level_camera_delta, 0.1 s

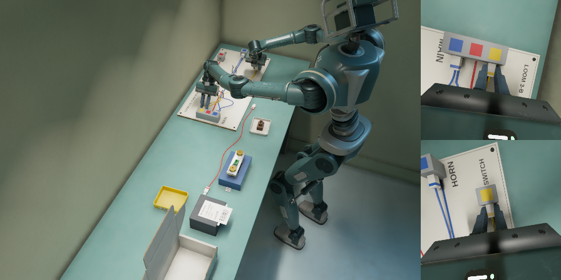R 270 1263 1789, 17 89 42, 93 -1 -36, 15. L -28 1262 1440, -17 89 -43, -93 0 36, 15. Base. Camera 2106, 0 72 69, 100 0 0

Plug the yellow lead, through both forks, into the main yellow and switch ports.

R500500500499500500512 L500500501501500500512 B500500500
